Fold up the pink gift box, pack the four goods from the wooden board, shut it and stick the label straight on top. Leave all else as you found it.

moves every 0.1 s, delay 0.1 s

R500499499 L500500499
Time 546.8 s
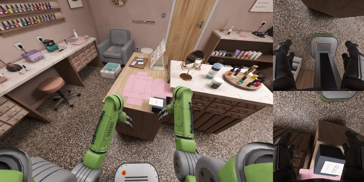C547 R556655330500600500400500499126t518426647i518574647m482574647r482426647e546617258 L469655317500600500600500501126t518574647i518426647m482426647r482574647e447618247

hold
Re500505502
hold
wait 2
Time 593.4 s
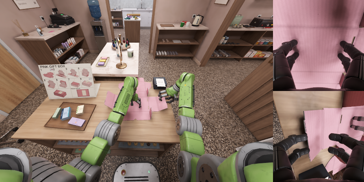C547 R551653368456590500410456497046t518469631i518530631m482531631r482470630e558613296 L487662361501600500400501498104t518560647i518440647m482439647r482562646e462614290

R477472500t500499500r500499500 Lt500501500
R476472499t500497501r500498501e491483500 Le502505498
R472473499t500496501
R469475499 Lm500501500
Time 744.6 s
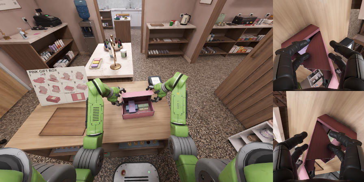C547 R523629362460584537543553427052t518466647i518534646m482533647r482464647e546620274 L468629355531584545526447581053t518535646i518466646m482468646r482535647e446621264

R504514491 L498514490m500498501
R504517488 L498517487m500498501
R504517487m500501499 L499516487m500498501r500498500
R503510492r500505499 L499509492
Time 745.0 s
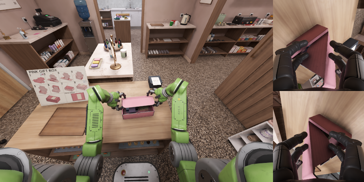C547 R525637357460584537543553427052t518466647i518534646m482534647r482464647e546623269 L467637350531584545526447581053t518535646i518466646m482465647r482536647e446624257

Rr500506499 L500502497
Lr500497500
hold
Lm500501499
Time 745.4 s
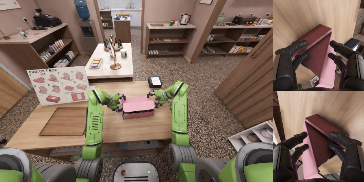C547 R526639356460584537543553427052t518466647i518534646m482535646r482465646e546625267 L467638349531584545526447581053t518535646i518466646m482464647r482535647e446626255

Rm500499501
Rr500506500 Lm500502499
L501500500
hold
Lm500503499
Rm500498500
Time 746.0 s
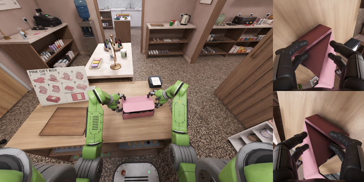C547 R526638356460584537544553427052t518466647i518534646m482535647r482466647e546625267 L468638349531584545526447581053t518535646i518466646m482465646r482534647e446626255

Lm500503500
L501499499504502501500
L502499500509505502500r500498499
Rm500498499 L501502502508504502500
Rm500497499 L500506504504502501500
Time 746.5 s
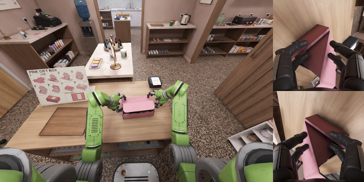C547 R526638356460584537544553427052t518466647i518534646m482535647r482466647e546625267 L468638350532581550531442575053t518535646i518466646m482466646r482533646e446627253

L499508505
Rr500505499 L499509506
L499507504r500499500
Lm500499501
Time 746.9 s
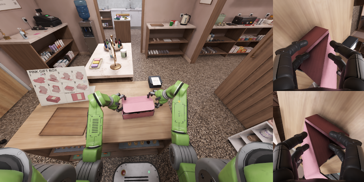C547 R526639356460584537544553427052t518466647i518534646m482534646r482466647e546625267 L467641352532580551532440574053t518535646i518466646m482469645r482534646e446629253

Lm500497502r500499501
Rm500498500r500504499 Lm500496502
Lm500494502
hold
Lm500492502
hold
R501499499r500503500 Lm500491502r500498500
R504496499 Lm500490502
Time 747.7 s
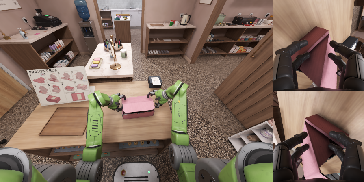C547 R526639356460584537544553427052t518466647i518534646m482534646r482466646e546625267 L467641353532580551531440574053t518535646i518466646m482470646r482535647e446629254

R507492500 Lm500489502
R512486502m500499500 Lm500488502
R516479505500501499500r500499500 Lm500488502
R518471508501503499500m500501500r500497500 Lm500487502
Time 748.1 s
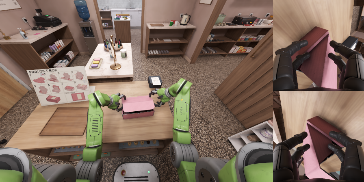C547 R530634357460584537543553427052t518466647i518534646m482533646r482469646e547623269 L467641353532580551531440574053t518535646i518466646m482469646r482535647e446629254

R516466510501505499500 Lm500486502
R511461510501507498500 Lr500497500
R502459506502508498500 Lm500485502
R491459498502508498500 Lm500485502
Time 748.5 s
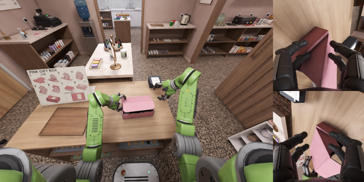C547 R535619361465584541538553424052t518466647i518534646m482534646r482466646e549616275 L467641353532580551531440574053t518535646i518466646m482469646r482534647e446629254

R482462490502508497500e490487503 Lm500484502
R473468483502509498500e486496500 Le500502499
R466477477503509499500 Lm500483502
R462487473503509498500 Lm500483502
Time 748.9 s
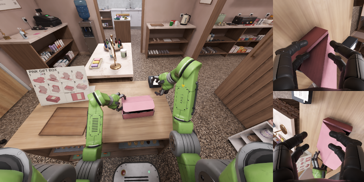C547 R527603356473583548530555422052t518466647i518534646m482534646r482466646e545610277 L467640353532580551531440574053t518535646i518466646m482468646r482534647e446628254

R461496471502508498500 Lm500482502
R461502473502508499500
R463507475502508499500 Lm500481501r500498499
R467512479502508499500
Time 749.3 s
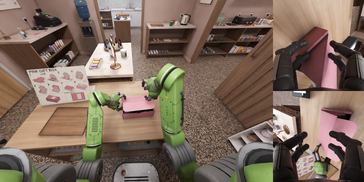C547 R510602345482582555521558421052t518466647i518534646m482534646r482466646e537612269 L467640353532580551531440574053t518535646i518466646m482468646r482534647e446628254

R472516484503508499500 Lm500480501
R476517487503507499500
R480515490502506500500 Lm500479501r500498500
R486511493501505500500
